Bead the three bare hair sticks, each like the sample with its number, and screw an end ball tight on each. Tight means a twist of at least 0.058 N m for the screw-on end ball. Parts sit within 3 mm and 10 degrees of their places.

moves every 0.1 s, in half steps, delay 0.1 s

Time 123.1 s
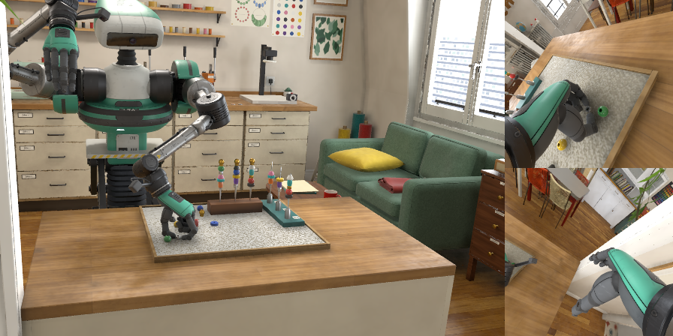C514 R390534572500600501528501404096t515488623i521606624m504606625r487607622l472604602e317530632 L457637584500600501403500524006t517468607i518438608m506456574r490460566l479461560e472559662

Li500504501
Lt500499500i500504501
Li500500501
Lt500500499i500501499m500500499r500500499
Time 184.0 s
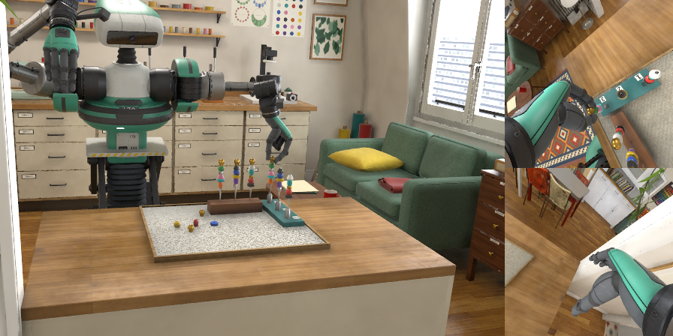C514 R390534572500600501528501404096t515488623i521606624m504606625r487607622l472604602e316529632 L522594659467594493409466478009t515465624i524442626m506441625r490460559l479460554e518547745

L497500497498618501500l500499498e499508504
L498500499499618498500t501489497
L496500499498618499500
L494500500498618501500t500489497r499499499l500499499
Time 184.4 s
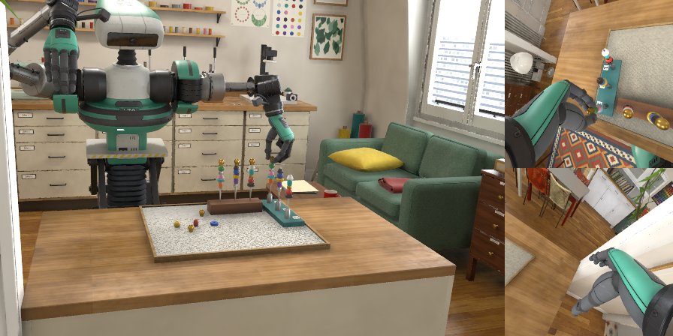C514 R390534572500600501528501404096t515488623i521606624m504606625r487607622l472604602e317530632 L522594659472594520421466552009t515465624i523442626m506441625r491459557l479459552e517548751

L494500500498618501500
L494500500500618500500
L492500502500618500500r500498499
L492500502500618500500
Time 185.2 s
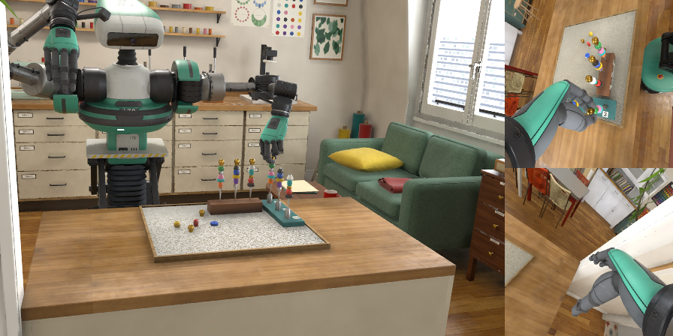C514 R390534572500600501528501404096t515488623i521606624m504606625r487607622l472604602e317530632 L522594659521594527557466575009t515466625i523442626m505441625r490457556l478458551e517547749

Re516498498 L496500507500620500500e512500439
L496500509501620502500
L496500509500618500500
L498500509502618499500
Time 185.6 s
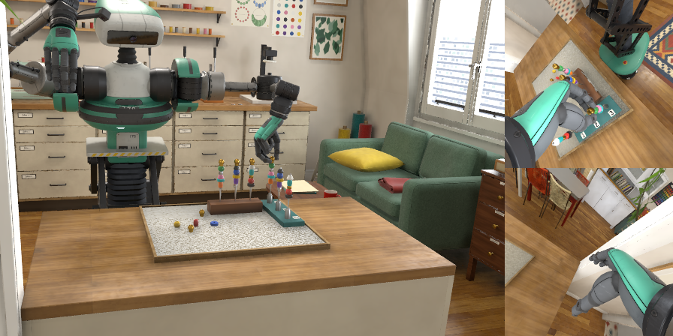C514 R390534572500600501528501404096t515488623i521606624m504606625r487607622l472604602e316529632 L522594660534594502594466509009t515466625i523442626m505441625r490457556l478458551e519547743

Re517502495 L500500508502618499500e506498446
L500500508502618499500
L502500508502618499500
L502502508502614499500
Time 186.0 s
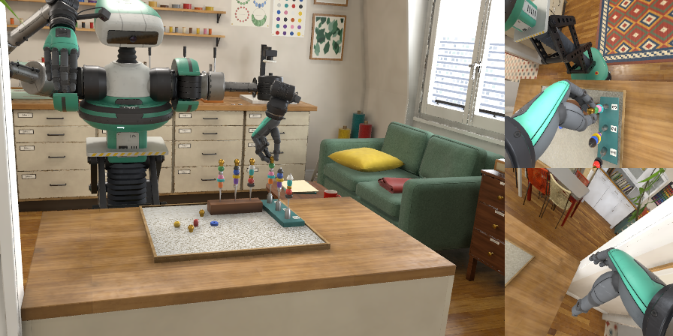C514 R390534572500600501528501404096t515488623i521606624m504606625r487607622l472604602e316529632 L522594659526594476570465438009t515465625i523442626m506441625r490457556l478458551e519547738

L502500506502594499500t499489496i499506498
L502500506502568499500
L499500504502536499500
hold
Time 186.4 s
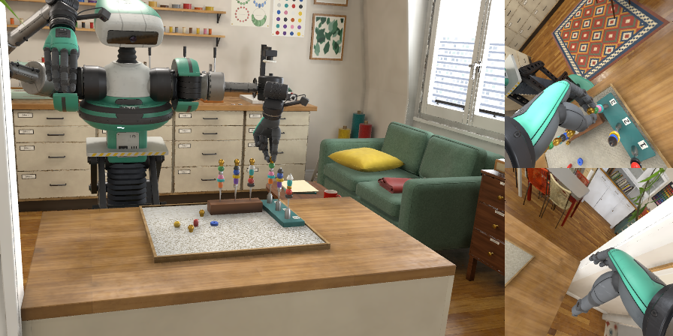C514 R390534572500600501528501404096t515488623i521606624m504606625r487607622l472604602e316529632 L522594659508594467524466409009t515465624i524442626m506441625r490457556l478458551e520547737

L497500505
L497500505499500498500
hold
hold
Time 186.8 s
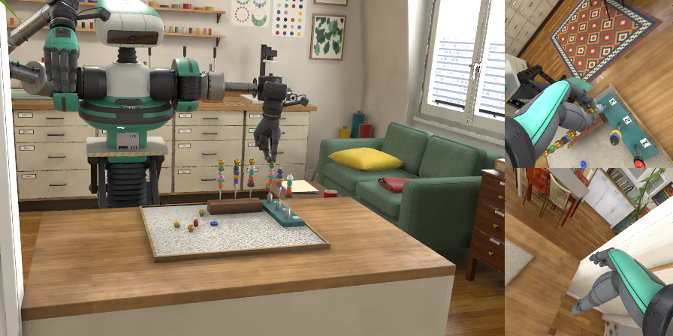C514 R390534572500600501528501404096t515488623i521606624m504606625r487607622l472604602e316529632 L522594659507594466521466409009t515465624i524442626m506441625r490457556l478458551e520547737

L497500505502496499500t499495499i500503499m500503499
L497500505502494499500t500499500i500501500m500501500
L497500505499492498500t500501500i500499500m500499500
L497500505499488498500t500501500i499498500m500498500
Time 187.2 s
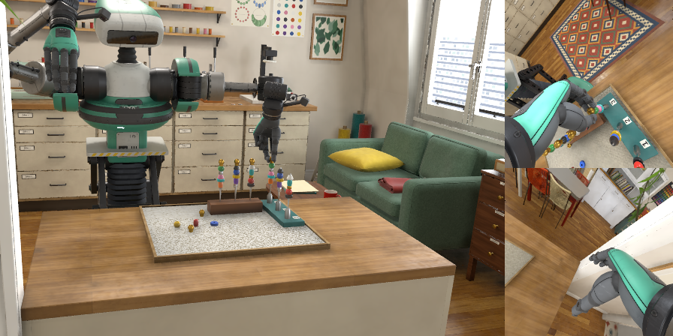C514 R390534572500600501528501404096t515488623i521606624m504606625r487607622l472604602e316529632 L522594659508594467523466409010t515467625i524441626m506441625r490457556l478458551e520547736

L497500505500474500500t500502500i499497500m500497500
L497500503500454500500t500502500i500497500m500497500
L496502501499424498500t500506500i500493500m500495500r500502504l500501503
L494502500500398500500t500504500i500495500
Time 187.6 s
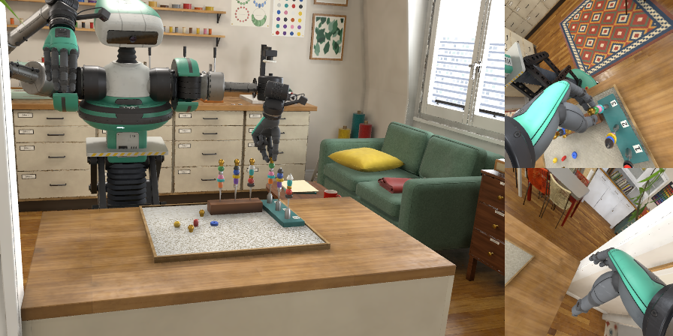C514 R390534572500600501528501404096t515488623i521606624m504606625r487607622l472604602e316529632 L522594659516594470544466417016t515469625i524438626m506437625r490457556l478458551e520547737

L494502500500386500500r500502507l501502506
L496500499500382500500m501499500r500500504l500501504
L498500499500382500500r500500504l500500502
L498500499498382501500r500500502l500500502
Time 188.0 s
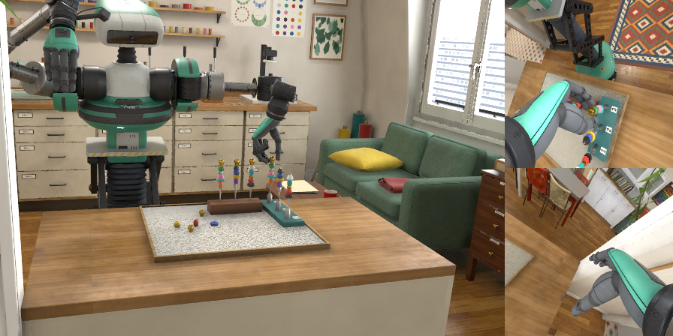C514 R390534572500600501528501404096t515488623i521606624m504606625r487607622l472604602e316529632 L522594659533594490590466472024t515473625i523434626m506434625r490459562l478461556e519548738

L499502498498382499500r500500502
L499502498499382498500r500500502
L501500498500382500500l501500502
L504500499498382501500r500501501
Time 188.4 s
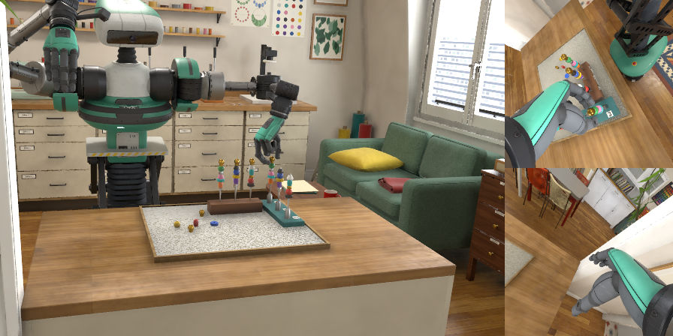C514 R390534572500600501528501404096t515488623i521606624m504606625r487607622l472604602e316529632 L522594659530594518581465547024t515473625i523434626m507434625r490459565l478461558e519547744

L504500499498384499500r500501501
L504500501499384498500
L504502501499382498500
L505502503499382498500
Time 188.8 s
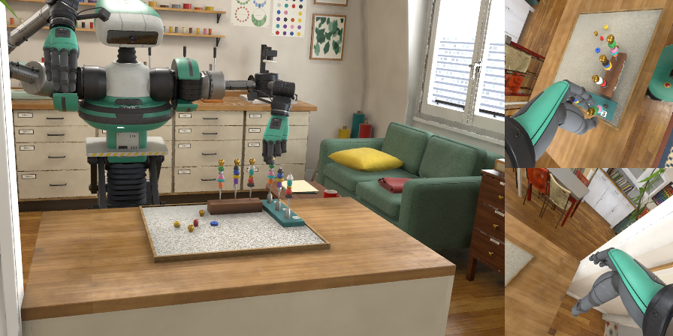C514 R390534572500600501528501404096t515488623i521606624m504606625r487607622l472604602e316529632 L522594659508594534521465591024t515473625i523434626m507434625r490460566l479461560e517546750

L505500503498382499500
L505500505498382501500
L504502505500382500500
L504502505500382500500
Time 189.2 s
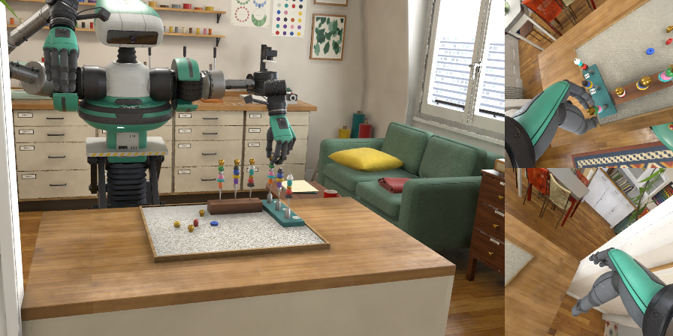C514 R390534572500600501528501404096t515488623i521606624m504606625r487607622l472604602e316529632 L522594659481594528447466578024t515473625i523434626m507434625r490460566l479461560e516545754

L502502508499382498500
L502502508500382500500
L500500508500382500500
L500500508502382499500
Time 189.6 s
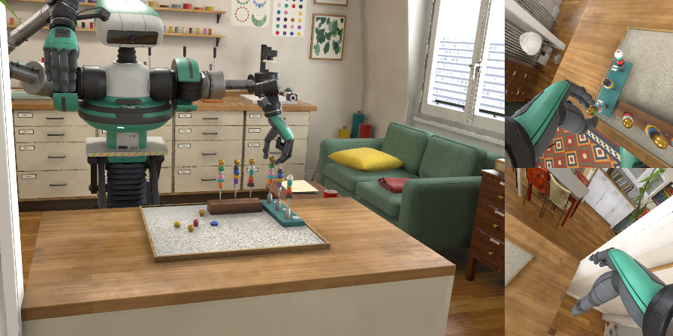C514 R390534572500600501528501404096t515488623i521606624m504606625r487607622l472604602e316529632 L522594659466594505407466514024t515473625i523434626m507434625r490460566l479461560e517545751

L499502511502382499500
L496502509500382500500e514514436
L496502507500382500500e512510437
L495500505500386500500t500496500i500505500m500503500
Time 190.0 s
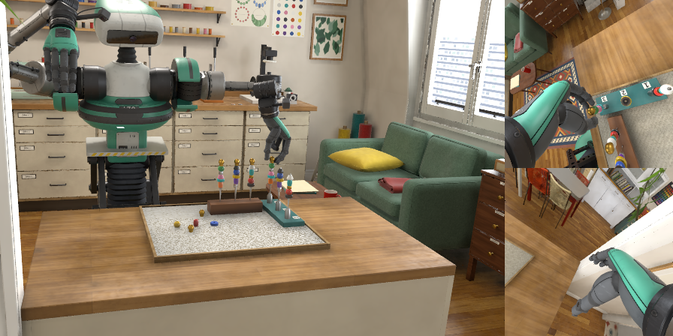C514 R390534572500600501528501404096t515488623i521606624m504606625r487607622l472604602e316529632 L522594659474594478426466442024t515473625i523434626m507434625r490460566l479461560e519547744

L496502507502408501500t500494500i500507500m500505500
L495502505502434501500t500494500i500507500m500505500
L497502505501466502500t500494500i500507500m500505500
L499502504500490500500t500499500i500507500m500505500
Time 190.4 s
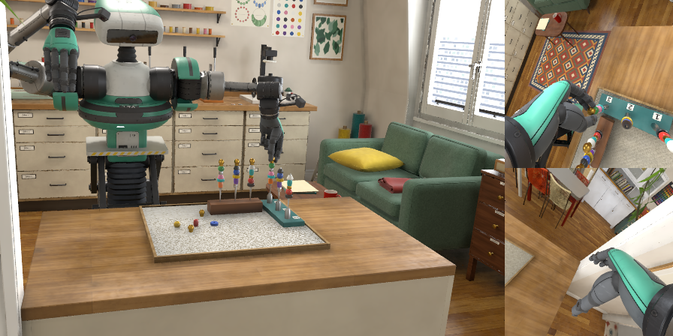C514 R390534572500600501528501404096t515488623i521606624m504606625r487607622l472604602e316529632 L522594659490594468471466411013t515468625i524440626m507439625r490460566l479461560e519547739

L499500504500504500500i500502499m500505500
L499500502500506500500t501495498i500504498m500501499
L499502502498506501500t501489497i499505498m500502498r500500499l500500499
L499502502498508501500t501485496i499508498m499504498r500500497l500500497
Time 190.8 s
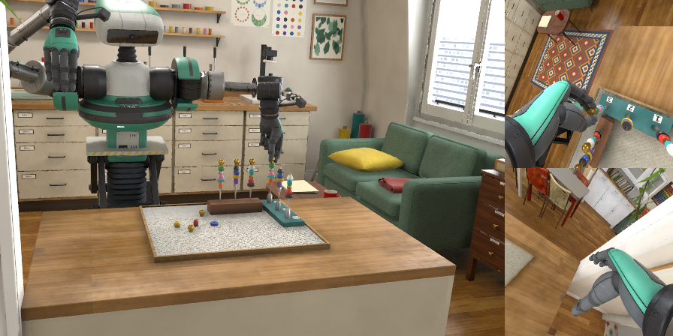C514 R390534572500600501528501404096t515488623i521606624m504606625r487607622l472604602e316528632 L522594660489594468470466411011t515468625i524442626m507441626r490460566l479461560e519548739

L501500502500524500500t501486496m499505498
L501500502500544500500i498508497r500500497
L502500501500576500500m500505497r500500497l501499498
L504500501500600500500l501499498
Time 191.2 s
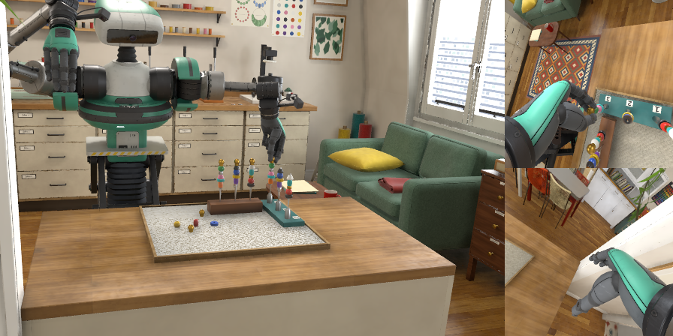C514 R390534572500600501528501404096t515488623i521606624m504606625r487607622l472604602e316528632 L522594659482594471451466419008t515465624i525443626m506441625r490460563l479460557e519547739

L502500499500614500500r500500497l501499498
L501500498498618501500m500505498r500500497l500500498
L501500498498618501500
L499500498498618501500r500499497l500500498e498504509
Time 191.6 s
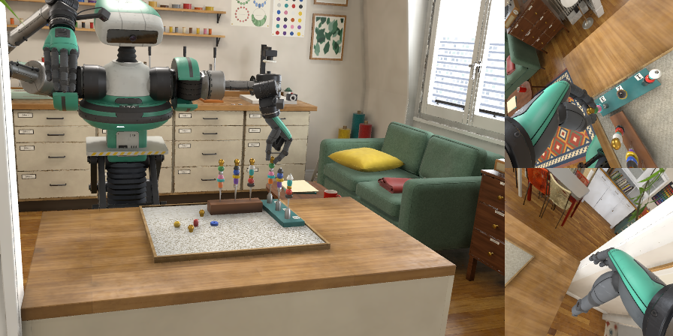C514 R390534572500600501528501404096t515488623i521606624m504606625r487607622l472604602e316528632 L522594659466594493409466478008t515465624i524443626m506441625r490460559l479460554e518546745

L497500497498618499500
L497500497498618499500
L495500497498618501500r499499499l500499499
Re516502491 L494500500498618501500e505512486
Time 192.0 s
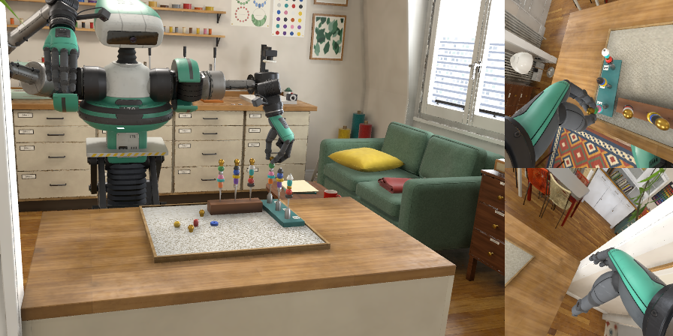C514 R390534572500600501528501404096t515488623i521606624m504606625r487607622l472604602e316529632 L522594659472594519421466551008t514465624i524443626m506441625r490459557l479459552e517545752

L494500500498618501500
L494500500498618501500r500499499l500499499
L492500502500618500500
L492500502498618501500
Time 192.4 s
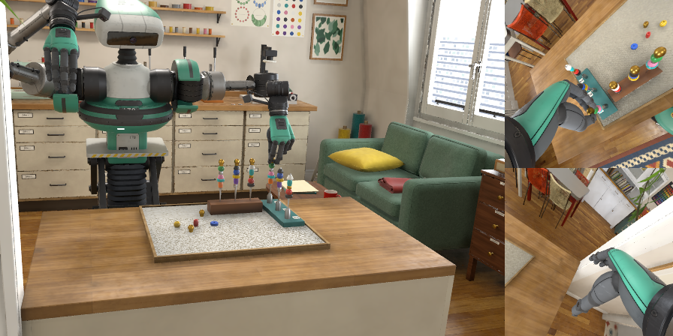C514 R390534572500600501528501404096t515488623i521606624m504606625r487607622l472604602e317529632 L522594659494594534484465592008t514465624i524443626m506441625r490458556l478458551e516546753

L493500504498618501500
L493500504498618501500
L493500506500620500500e513508441
L494500508500620500500e514508438
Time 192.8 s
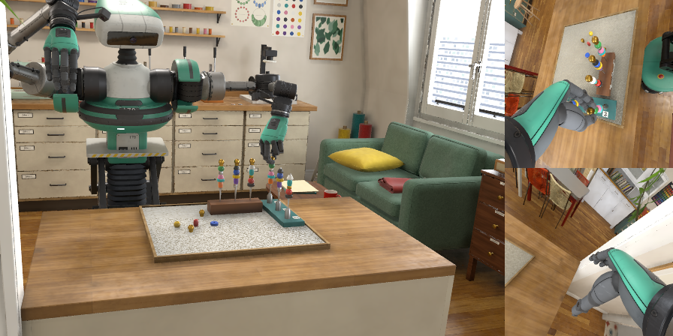C514 R390534572500600501528501404096t515488623i521606624m504606625r487607622l472604602e316529632 L522594659521594527557466575008t515466624i524443626m506441625r490458556l478458551e517546749

L494500508500618500500e514508436
L496500509500618500500e512510437
L496500509502618501500e510508437
L498500509502618499500e508506440
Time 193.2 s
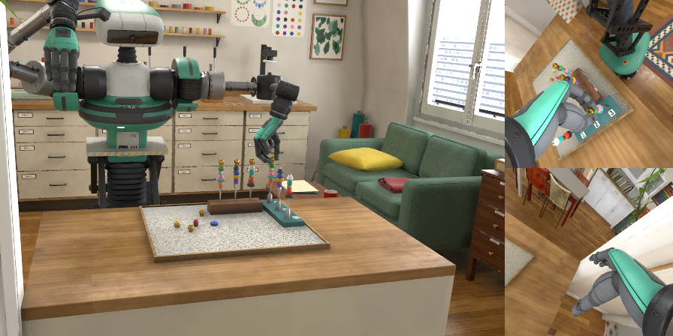C514 R390534572500600501528501404096t515488623i521606624m504606625r487607622l472604602e316528632 L522594659534594502593466509008t515466624i524443626m506441625r490458556l478458551e519547743

L498500509502618499500
L500500508502618499500
L503500510502618499500
L502500508502614499500
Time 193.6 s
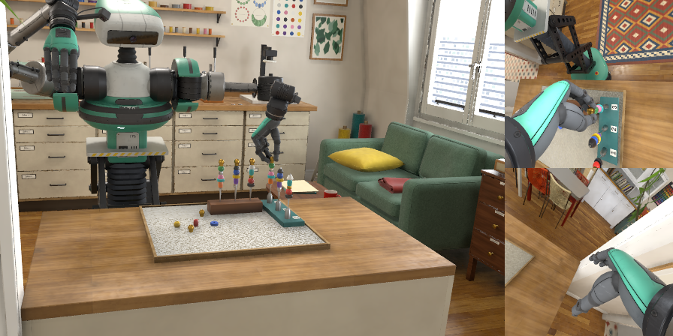C514 R390534572500600501528501404096t515488623i521606624m504606625r487607622l472604602e316529632 L522594659526594477570465438008t515466624i524443626m506441625r490458556l478458551e520547738

L502500508502594499500
L502500506502568499500
L499500504502536499500
hold
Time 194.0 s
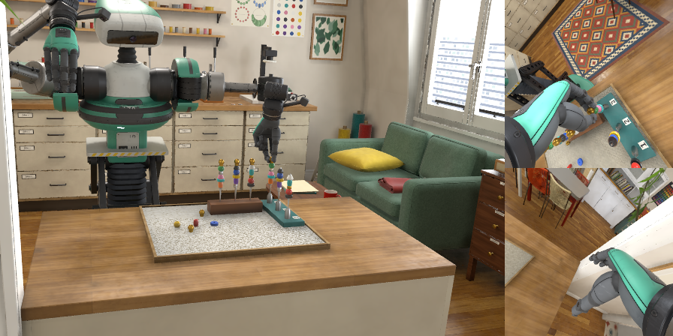C514 R390534572500600501528501404096t515488623i521606624m504606625r487607622l472604602e316529632 L522594659508594467524466409008t515466624i524443626m506441625r490458556l478458551e520548737

L499500504499502498500
hold
hold
L497500505502496499500t501494498i499504499m500503499
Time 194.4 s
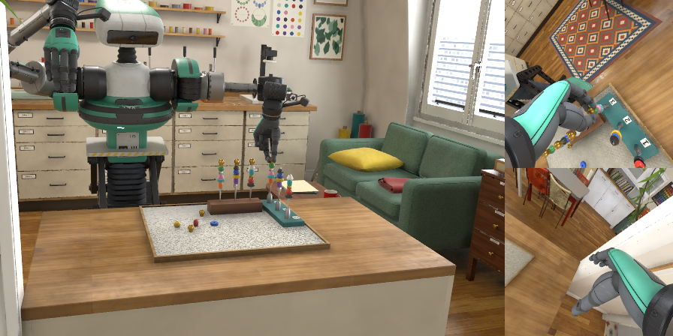C514 R390534572500600501528501404096t515488623i521606624m504606625r487607622l472604602e316529632 L522594659507594466521465409008t515465624i524443626m506441625r490458556l478458551e520548737

L497500505502494499500t501500500i500500501m500501500
L497500505500492500500t500501500i500499500m500499500
L497500505499488498500t500501500i500498500m500498500
L497500505500474500500t500502500i500498499m500497500
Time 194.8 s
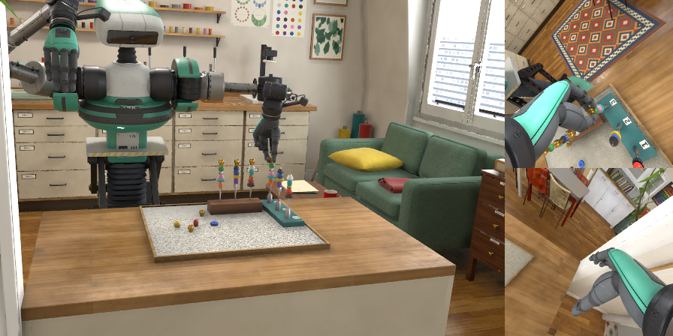C514 R390534572500600501528501404096t515488623i521606624m504606625r487607622l472604602e316529632 L522594659509594467525466409011t515468625i525442627m506440625r490458556l478458551e520548737

L497500503500454500500t500502500i500497500m500497500
L496500501500424500500t500506500i500491499m500494500r500500503l501502502
L496502499499400498500t500505500i499493500m500496500r500501503l500501502
L496502499500386500500t500503500r500502507l500501504
